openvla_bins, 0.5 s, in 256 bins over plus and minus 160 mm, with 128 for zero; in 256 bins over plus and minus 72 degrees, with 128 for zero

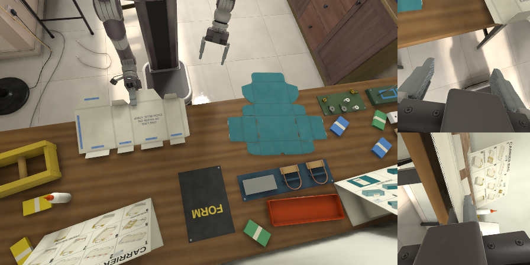R -311 -138 934, 17 97 -15, 11 -17 -98, 4. L 60 -341 902, -21 79 58, -97 -26 0, 94. Base. Camera 907, 8 -32 -94

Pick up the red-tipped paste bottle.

125 135 155 114 131 126 0 128 128 128 128 128 128 255 128 128 128
